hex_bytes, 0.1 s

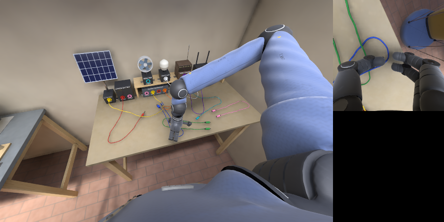R 57 676 372, -1 100 -5, -29 -5 -96, 15, tips 0 -19 159, 15 18 160, -15 18 160. Base. Head -15 49. Camera 1553, 0 76 65, 100 0 0

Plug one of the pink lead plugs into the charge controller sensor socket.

805803852800800800F1E80080F8008007E58008007E6800800800800800800
